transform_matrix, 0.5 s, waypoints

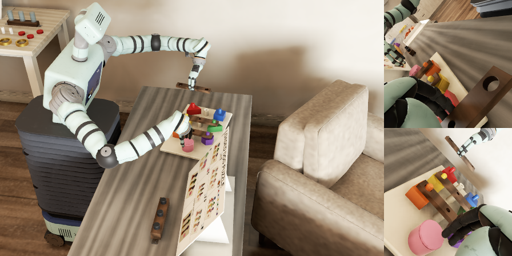R 578 -162 103, 2 3 -100, 19 98 3, 42, tips 13 12 105, 18 67 106, 3 66 106. L 545 250 106, -1 0 -100, 15 99 0, 25, tips 13 -20 104, 18 -57 105, 3 -57 106. Base. Camera 814 -1521 1260, -12 78 -62, 99 16 1
right matrix: -0.982 0.189 0.023 0.578 0.190 0.981 0.027 -0.162 -0.018 0.031 -0.999 0.103; gripper: 0.042; thumb: 0.013 0.012 0.105; index: 0.018 0.067 0.106; middle: 0.003 0.066 0.106
left matrix: -0.989 0.149 -0.007 0.545 0.149 0.989 -0.001 0.250 0.007 -0.002 -1.000 0.106; gripper: 0.025; thumb: 0.013 -0.020 0.104; index: 0.018 -0.057 0.105; middle: 0.003 -0.057 0.106
base: 0.000 0.000 0.000

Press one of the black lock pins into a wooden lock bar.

right matrix: -0.978 0.206 0.015 0.562 0.206 0.978 0.017 -0.297 -0.011 0.019 -1.000 0.102; gripper: 0.043; thumb: 0.013 0.011 0.105; middle: 0.003 0.067 0.106
left matrix: -0.985 0.171 -0.003 0.614 0.171 0.985 0.002 0.161 0.003 0.002 -1.000 0.103; gripper: 0.010; thumb: 0.015 -0.041 0.098; index: 0.017 -0.043 0.101; middle: 0.004 -0.050 0.103
